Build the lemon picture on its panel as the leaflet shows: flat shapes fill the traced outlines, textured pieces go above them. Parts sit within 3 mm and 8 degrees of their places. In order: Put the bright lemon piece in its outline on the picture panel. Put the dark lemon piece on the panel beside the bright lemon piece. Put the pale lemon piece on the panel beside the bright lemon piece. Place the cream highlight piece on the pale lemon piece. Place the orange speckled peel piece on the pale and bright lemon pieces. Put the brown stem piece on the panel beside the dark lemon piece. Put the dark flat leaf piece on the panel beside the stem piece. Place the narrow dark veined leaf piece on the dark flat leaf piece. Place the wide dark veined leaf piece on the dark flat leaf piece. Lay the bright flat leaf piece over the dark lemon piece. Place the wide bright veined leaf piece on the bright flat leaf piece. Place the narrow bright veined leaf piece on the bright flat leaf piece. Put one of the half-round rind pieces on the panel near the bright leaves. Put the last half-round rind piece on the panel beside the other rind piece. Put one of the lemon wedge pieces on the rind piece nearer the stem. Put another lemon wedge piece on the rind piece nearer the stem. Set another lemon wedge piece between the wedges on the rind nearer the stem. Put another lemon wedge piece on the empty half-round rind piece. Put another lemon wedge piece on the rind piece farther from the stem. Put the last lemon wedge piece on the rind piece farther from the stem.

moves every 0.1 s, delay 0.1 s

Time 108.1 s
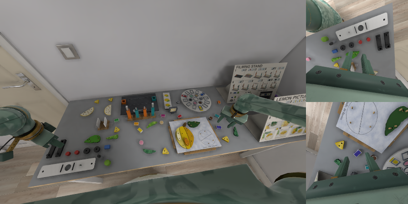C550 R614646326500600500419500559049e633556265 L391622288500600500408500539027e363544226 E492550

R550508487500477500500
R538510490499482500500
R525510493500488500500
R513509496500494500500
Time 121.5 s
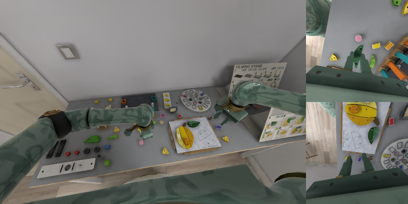C550 R589622318500600500452500588032e634549265 L490644308500600500466500594019e422576289 E492550

B508487466
B510482453
B512477442
B514473433
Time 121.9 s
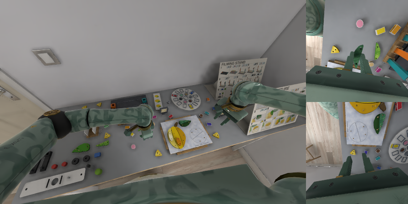C550 R589622318500600500452500588032e632549266 L490645308500600500466500594019e419576286 E492550

B516471428
B516470425
B516471426
B515472430
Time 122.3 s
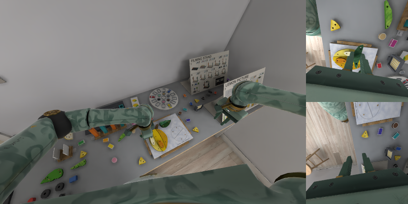C550 R589622318500600500452500588032e631549267 L490645308500600500466500594019e419576285 E492550

B513475436
B511479446
B510484458
B507489472
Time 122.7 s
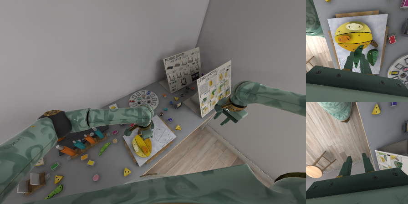C550 R588622318500600500452500588032e633549264 L489644308500600500466500594019e421576289 E492550

B503494486
hold
hold
hold
